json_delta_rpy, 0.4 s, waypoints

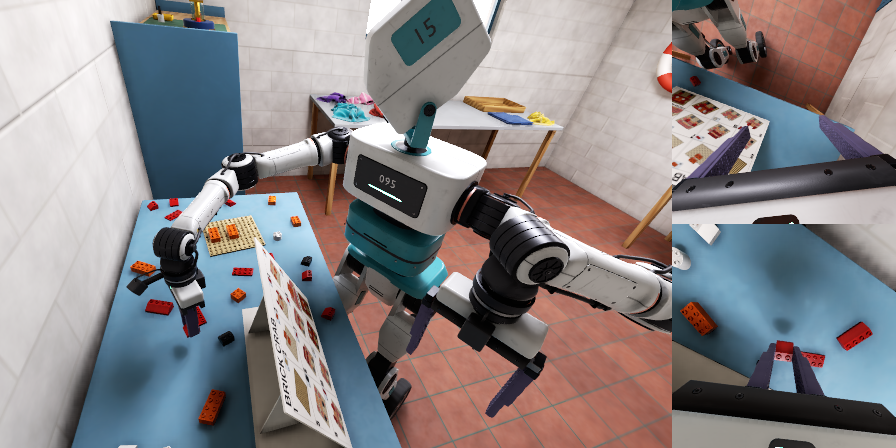R 602 -192 829, 1 0 -100, -14 -99 0, 30. L 420 340 1070, 0 0 -100, 0 100 0, 128. Base. Camera 785 348 1533, -65 -49 -58, -67 73 12

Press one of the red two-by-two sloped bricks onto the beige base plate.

{"right": {"position": {"x": -82.6, "y": -96.8, "z": 11.0}, "rotation": {"roll": 0.0, "pitch": 0.7, "yaw": 27.7}, "grip": 0.00}, "left": {"position": {"x": -0.1, "y": -0.3, "z": 0.2}, "rotation": {"roll": 0.1, "pitch": 0.0, "yaw": 0.0}}, "base": {"forward": 0.0, "left": -0.1, "turn_left": 0.0}}
